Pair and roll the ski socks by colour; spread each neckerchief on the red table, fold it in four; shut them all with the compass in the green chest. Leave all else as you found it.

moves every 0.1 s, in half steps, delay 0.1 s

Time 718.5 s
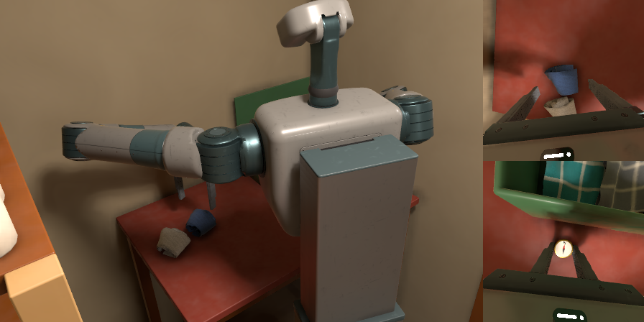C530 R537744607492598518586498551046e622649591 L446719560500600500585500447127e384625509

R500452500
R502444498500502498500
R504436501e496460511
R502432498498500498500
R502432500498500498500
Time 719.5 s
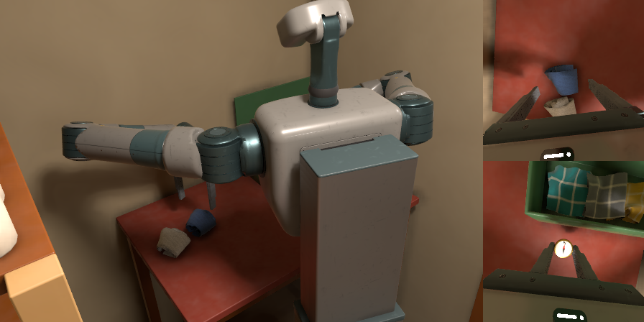C530 R537723608495598517586496550046e623635594 L446719560500600500585500447127e384625509

R511434533
R512444537500500498500e501458504
R515456544e503466503
R517468553501500496500 Le501494504
R521476564 L500498498
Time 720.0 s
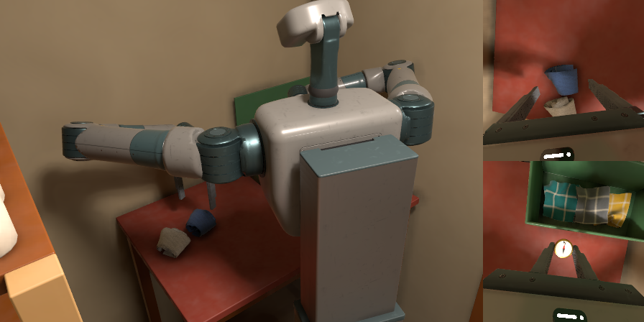C530 R539710614496599517586495550046e624627594 L446719560500600500585500447127e384625509

R525480575502500498500
R529482584
R532486589
R533488591502502498500
R533492591
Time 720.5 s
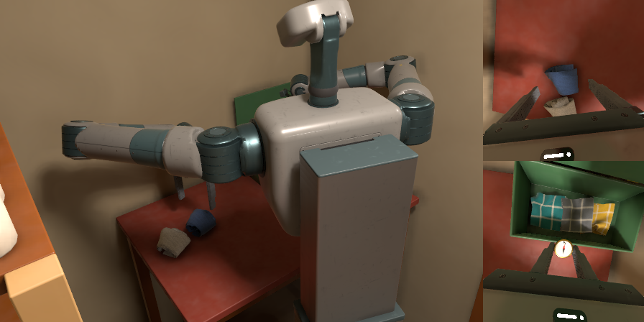C530 R544705631498599517586493550046e626624594 L445719560500600500585500447127e384624509

R535496595
R538500598502500500500
R543506603503500503500
R547510606
R547516604505500503500
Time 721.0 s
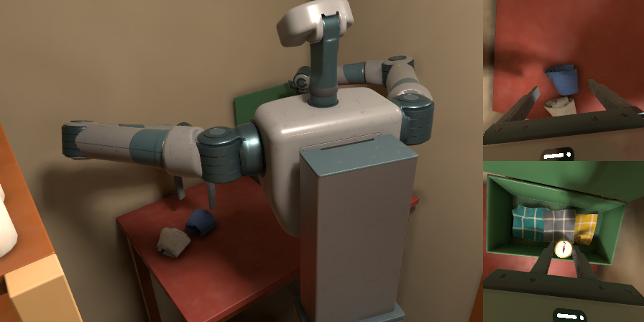C530 R550705649499599517587493550046e624625595 L445719560500600500585500447127e384624509

R546520600505500503500
R539522586505498503500
R532524568
R522530548503500503500
R514538532503500503500
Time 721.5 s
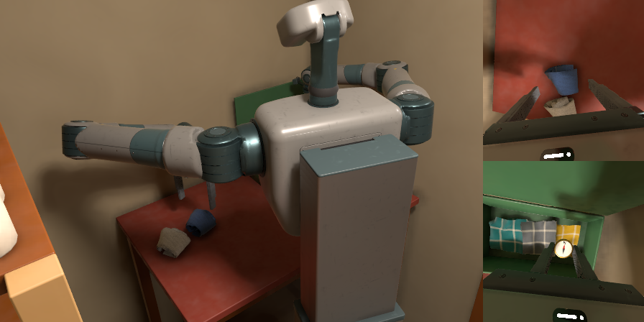C530 R558709669496598519586494550046e619629596 L445719560500600500585500447127e384624509

R509550523
R509560516502500502500
R507564514502500502500
R506564511502500502500
R506556510502500502500
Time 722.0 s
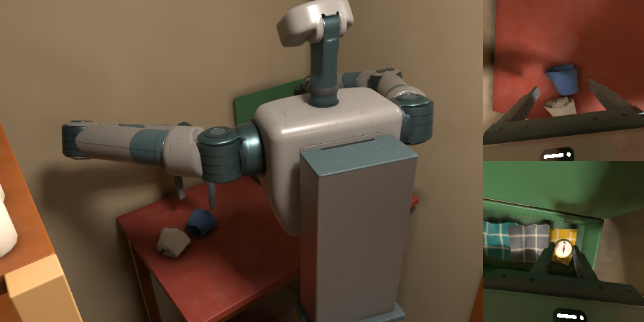C530 R561720676494598519586495550046e615635596 L445719560500600500585500447127e384624509

R505546505502500502500
R503528503
hold
R500502498
R500498498
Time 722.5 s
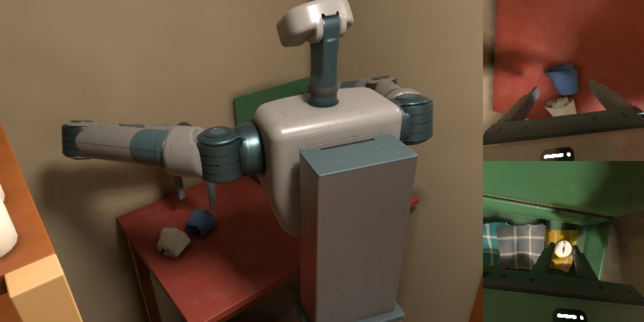C530 R562729678493598520587496550046e612641595 L445719560500600500585500447127e384624509

hold
hold
R500510498
R498524498
R498534498498500502500
R497536497
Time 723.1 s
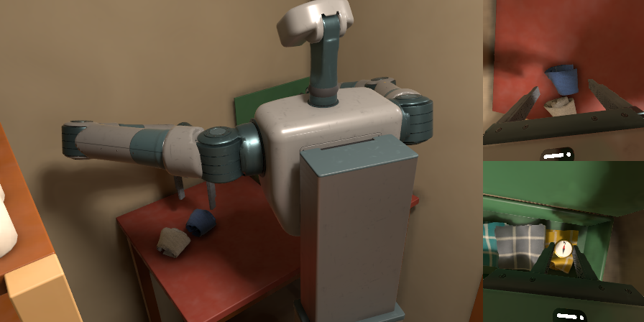C530 R562731678493598520587496550046e611642595 L445719560500600500585500447127e384624509

R497532497
R499524496
R501516496
R501514496
R501512496
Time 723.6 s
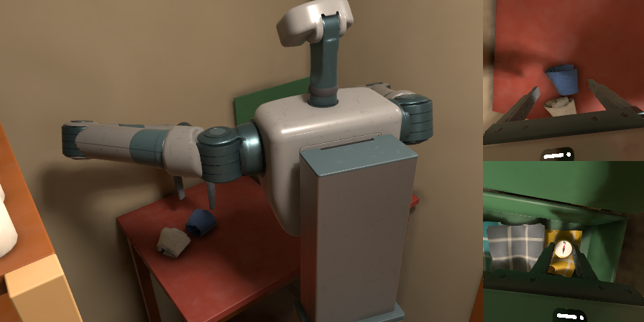C530 R561737678492598519587497550046e607646594 L445719560500600500585500447127e384624509

R501508496
R501504496
hold
hold
hold
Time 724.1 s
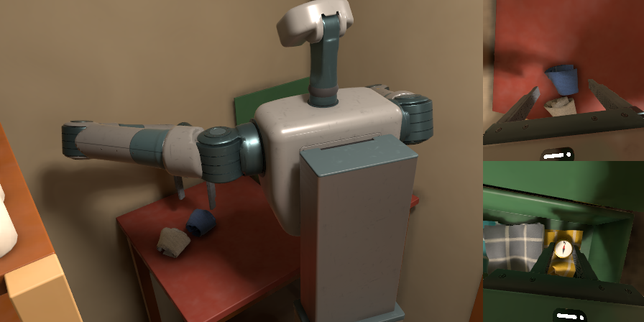C530 R561740678492598519587497550046e606647594 L445719560500600500585500447127e384624509

R500496498500500500490
hold
hold
hold
R503498497500500500513
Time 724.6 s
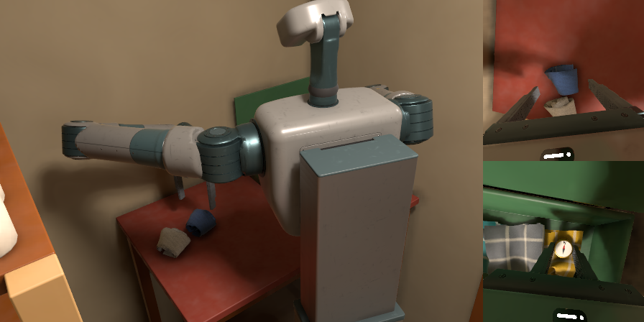C530 R561740678492598519587497550046e606647594 L445719560500600500585500447127e384624509

hold
hold
hold
R501496496
R503488497
R503478497
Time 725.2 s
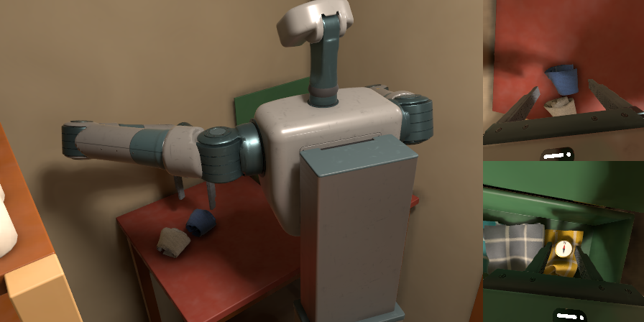C530 R561739678492598519587497550059e606647594 L445719560500600500585500447127e384624509

R503462495
R502450492
R504438493500500498500
R504432493
R506428489500500498500
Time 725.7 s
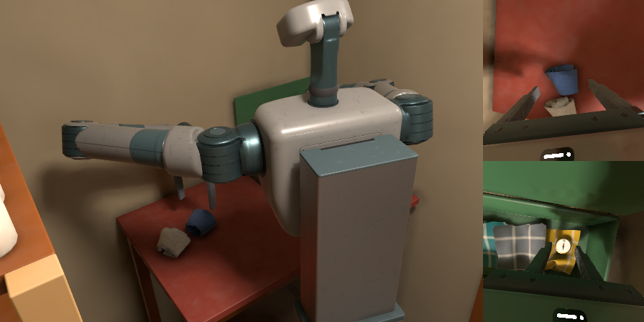C530 R561731678493598519587496550059e610643595 L445719560500600500585500447127e384624509

R507426485501500496500
R511420480501500494500
R511414476499500494500
R514410472500500492500e526442502
R515408470498500491500
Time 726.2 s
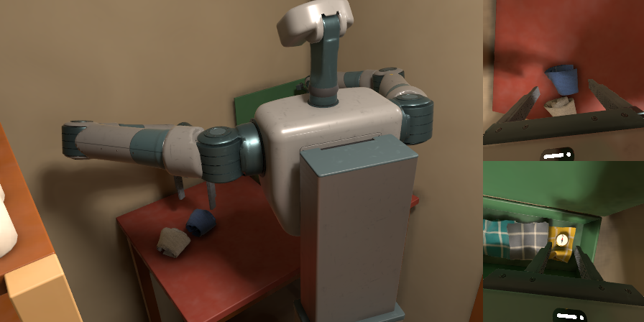C530 R563715675496598520586493550059e617634595 L445719560500600500585500447127e384624509

R515412468498502491500
R513418470498502491500
R512430472498502491500
R511442478
R507462485499500496500
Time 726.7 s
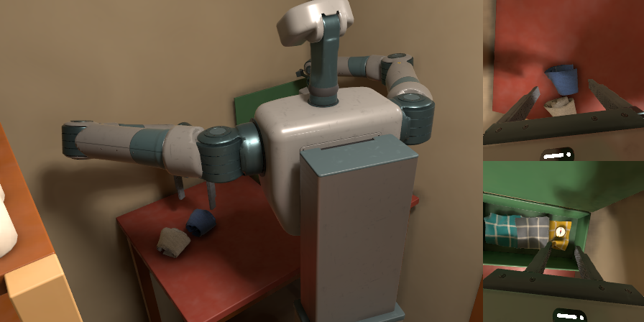C530 R565700670502598520586488549059e623622595 L445719560500600500585500447127e384624509

hold
hold
hold
hold
L499514494
L498528489
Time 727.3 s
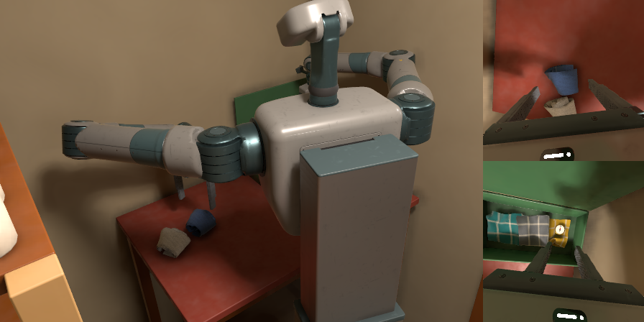C530 R566695668504598519586487549059e624619595 L445719560500600500585500447127e384624509

L497546485500498500500
L497552485
L497558485
L497558487502498500500
L498556489
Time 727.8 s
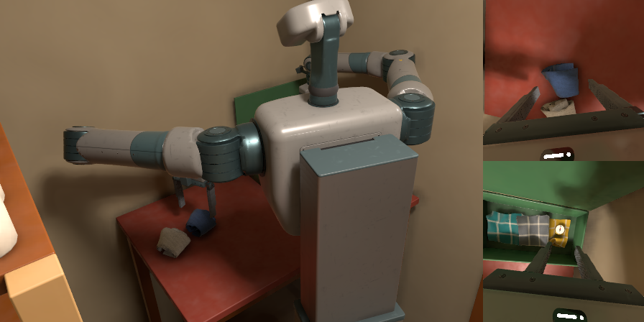C530 R566695668504598519586487549059e624619595 L445728558500600500585500448127e384629508

L500554492
L501550496e510524512
L499550496
L500542498
L499536496
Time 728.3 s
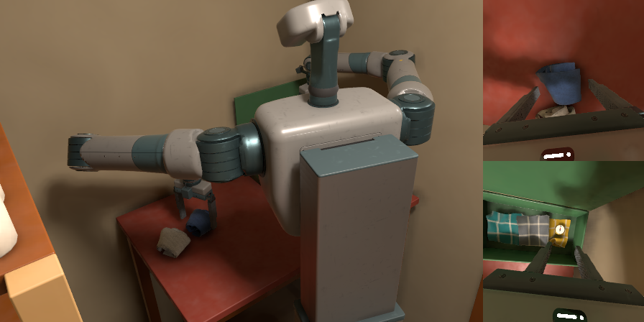C530 R566695668504598519586487549059e624620595 L445739557500600500586500448127e385635509

L500522498
L500510498
hold
hold
L500498498500500500497
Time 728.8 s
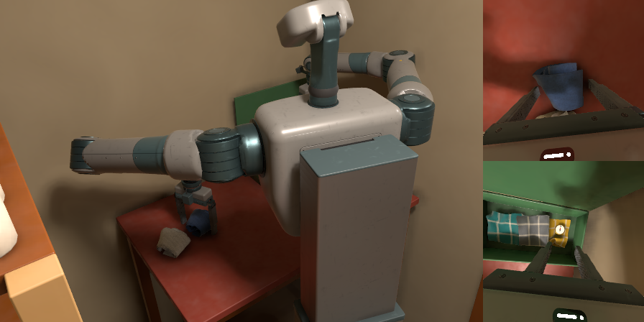C530 R566695668504598519586487549059e624620595 L444744557500600500586500448127e386637509

hold
L500498498500500500497
hold
L502498498500500500497
hold
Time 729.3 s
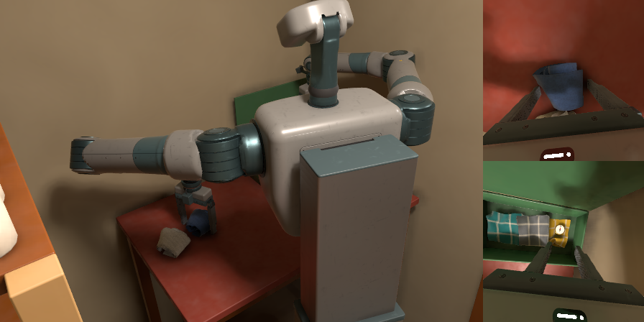C530 R566695668504598519586487549059e624620595 L444744557500600500586500448117e386637509

L502498498500500500497
hold
L500498498500500500497
hold
L500498498500500500497
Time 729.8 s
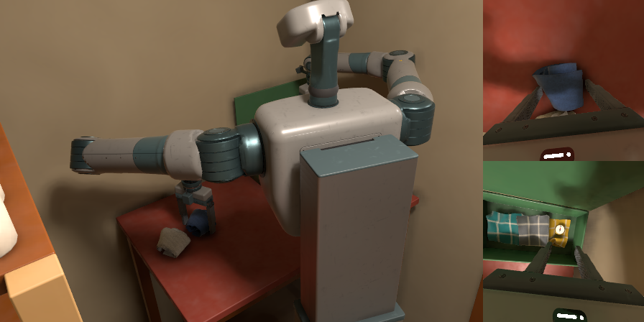C530 R566695668504598519586487549059e624620595 L444744557500600500586500448111e386637509

hold
L500498498500500500497
hold
L500498498500500500497
hold
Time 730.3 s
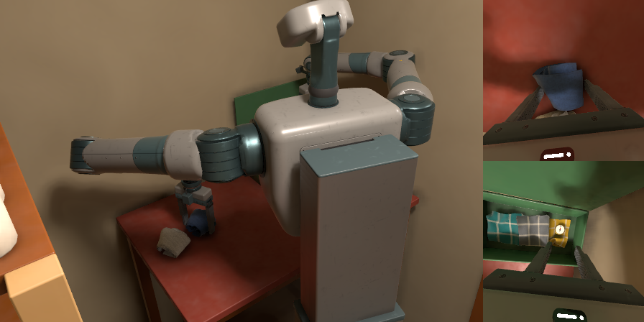C530 R566695668504598519586487549059e624620595 L444744557500600500586500448102e386637509

L500498498500500500497
hold
L502498498500500500497
hold
L502498498500500500497
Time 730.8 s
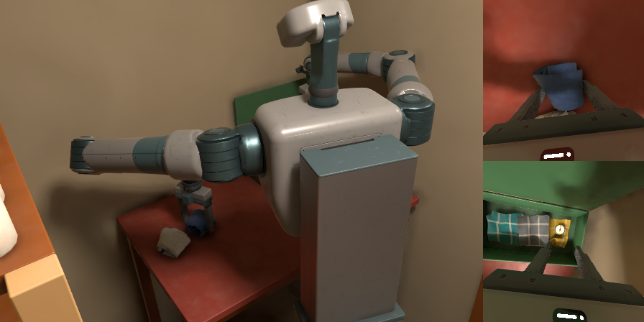C530 R566695668504598519586487549059e624620595 L444744557500600500586500448096e386637509

hold
L500498498502500500497
hold
L500498498500500500497
hold
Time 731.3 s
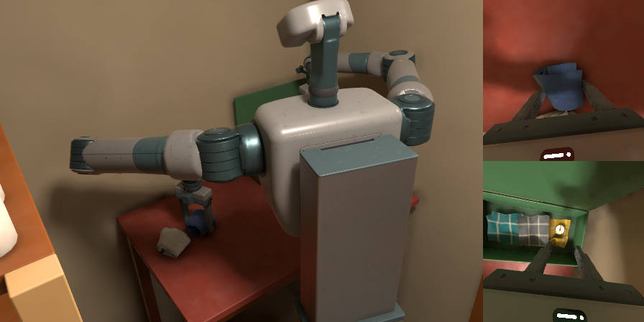C530 R566695668504598519586487549059e624620595 L444744557500600500586500448090e385637509

L500498498500500500497
hold
L500498498500500500497
hold
L502498498500500500497
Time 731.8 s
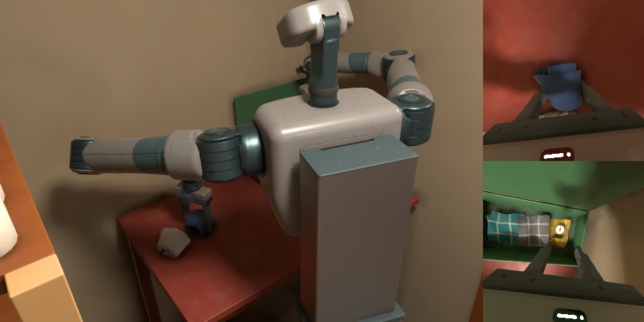C530 R566695668504598519586487549059e624620595 L444744557500600500586500448081e385637509

hold
L502498500500500500497
hold
L500500498500500500497
hold
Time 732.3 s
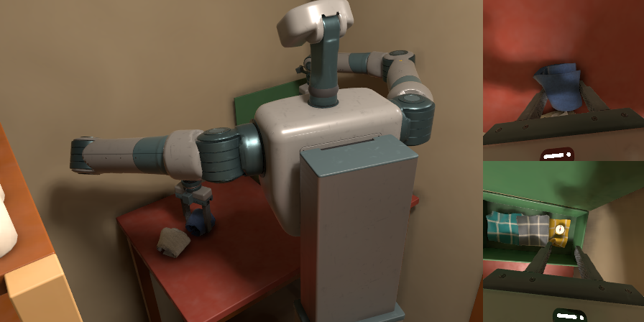C530 R566695668504598519586487549059e624620595 L444744557500600500586499448072e386637509

L500498498502500502497
L500498498
L500498498500500500497
hold
L500498498500500500497
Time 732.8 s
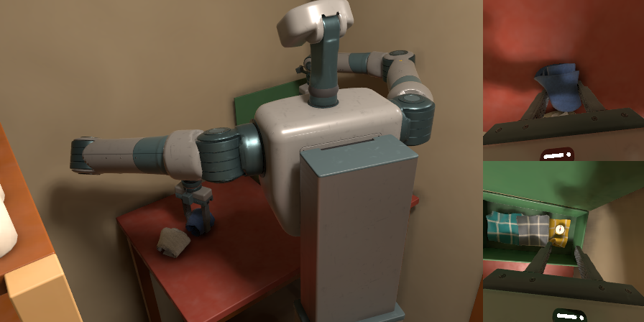C530 R566695668504598519586487549059e624620595 L444744557500600500586500448067e386638509

hold
L502498498500500500497
hold
L502498498500500500497
hold
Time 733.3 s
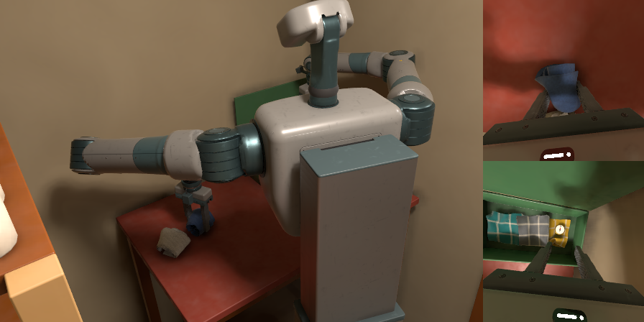C530 R566695668504598519586487549059e624620595 L444744557500600500586500448058e386638509

L500498498500500500497
hold
L500498498500500500497
hold
hold
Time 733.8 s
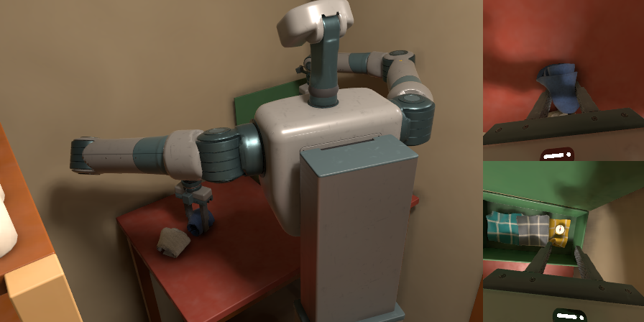C530 R566695668504598519586487549059e624620595 L444744557500600500586500448052e386638509

hold
hold
L500498498500500500497
hold
L500498498500500500497
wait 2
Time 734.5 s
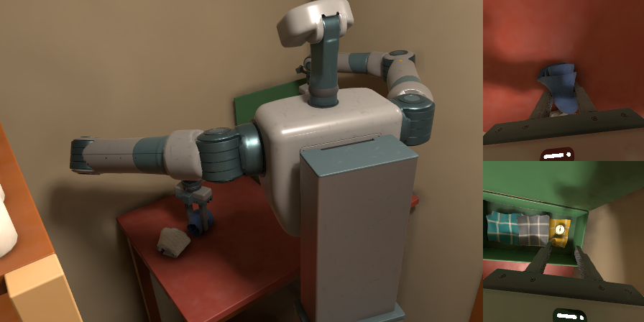C530 R566695668504598519586487549059e624620595 L444744557500600500586500448047e386637509

hold
L502500498500500500497
hold
L502500498500500500497
hold
L500498498
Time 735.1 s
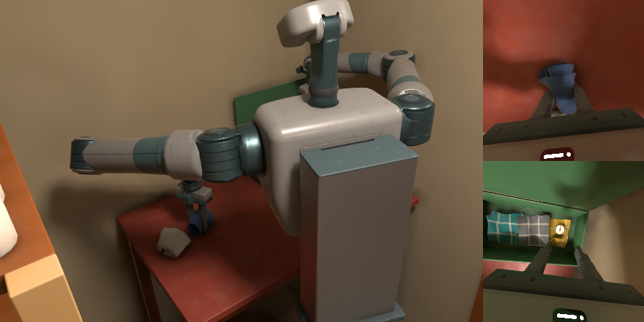C530 R566695668504598519586487549059e624620595 L444744557500600500586500448042e386638509

hold
L500498498502500500497
hold
L500500498500500500497
hold
hold
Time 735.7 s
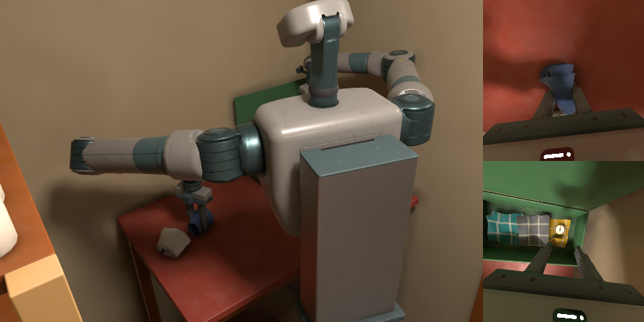C530 R566695668504598519586487549059e624620595 L444744557500600500586500448037e385638509

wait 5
L500500500
hold
hold
hold
hold
L502488498
L502478498
L502466500
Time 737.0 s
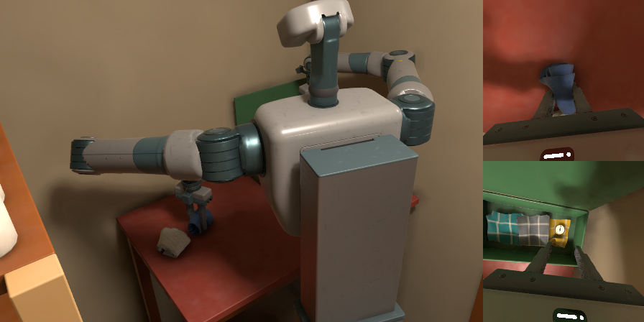C530 R566695668504598519586487549059e624620595 L444744557500600500586500448037e386638509

L502462498
L502458498
L502458498
L502462500e499480504
L502468500e499482504
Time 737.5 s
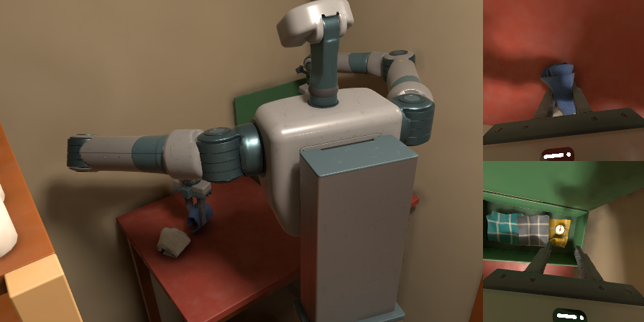C530 R566695668504598519586487549059e624620595 L444737557500600500586500448037e384634508

L502480498e501486506
hold
hold
hold
hold
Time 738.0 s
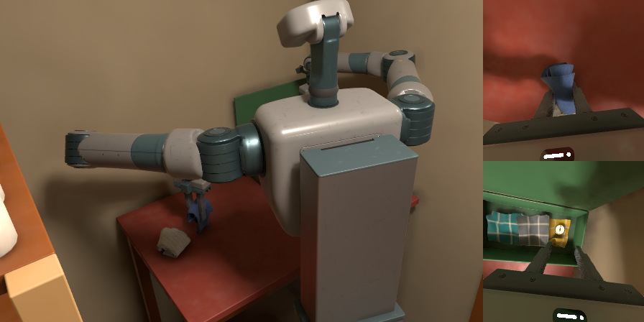C530 R566695668504598519586487549059e624620595 L445733557500600500586500448037e384631508

hold
hold
hold
hold
hold
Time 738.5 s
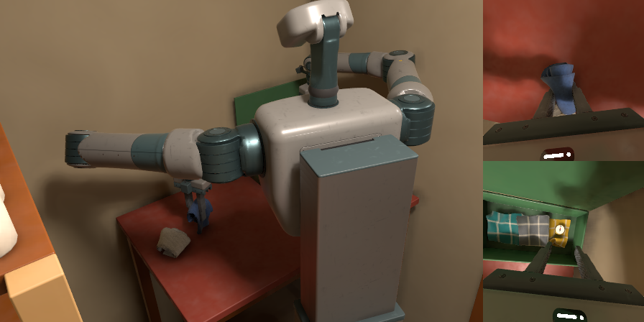C530 R566695668504598519586487549059e624620595 L445733557500600500586500448037e384631508

hold
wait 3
L504482501502500500497
L507466504502502500500
L509448506
L511440506500504500497
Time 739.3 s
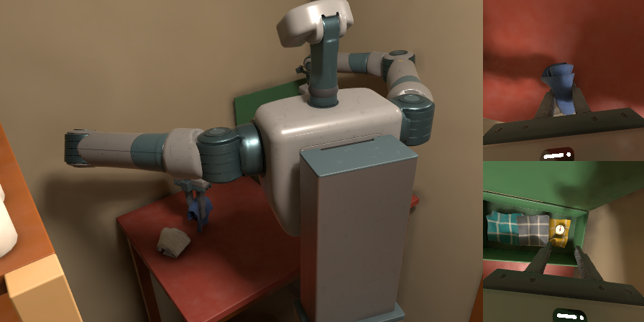C530 R566695668504598519586487549059e624620595 L445730558500600500585500448034e384631508

L513434507500504498500
L515434507500506498500
L516432510500506498500
L520434512500506498500e505464515
L524434520502506498500
